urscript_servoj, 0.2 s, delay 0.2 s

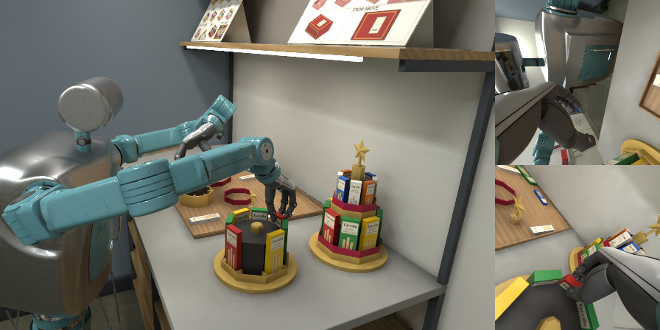R joints 130 23 -106 75 102 -57 17, 659 -79 135, -2 -4 -100, 82 57 -4, 11, tips 15 33 124, 21 59 126, 4 60 125. L joints 108 38 -61 100 142 -85 -106, 432 55 219, 18 -67 -72, 96 26 0, 61, tips 15 -9 124, 21 -85 125, 4 -85 125. Torso joints 160. Base. Camera 527 -943 568, 5 95 -32, 100 -4 3
servoj([2.2726, 0.4083, -1.8425, 1.3105, 1.7865, -1.0028, 0.2929]) # right
rq_move(226) # right
set_thumb([0.015, 0.033, 0.124]) # right
set_index([0.021, 0.059, 0.126]) # right
set_middle([0.004, 0.060, 0.125]) # right
servoj([1.8863, 0.6632, -1.0678, 1.7378, 2.4747, -1.4769, -1.8487]) # left
rq_move(93) # left
set_thumb([0.015, -0.009, 0.124]) # left
set_index([0.021, -0.085, 0.125]) # left
set_middle([0.004, -0.085, 0.125]) # left
set_torso([0.160])
set_base([0.000, 0.000, 0.0000])

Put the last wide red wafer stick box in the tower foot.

servoj([2.2710, 0.4054, -1.8411, 1.3051, 1.7891, -1.0063, 0.2891]) # right
rq_move(230) # right
servoj([1.8865, 0.6629, -1.0678, 1.7370, 2.4748, -1.4775, -1.8488]) # left
rq_move(92) # left
set_thumb([0.015, -0.008, 0.124]) # left
set_base([0.000, 0.000, 0.0001])
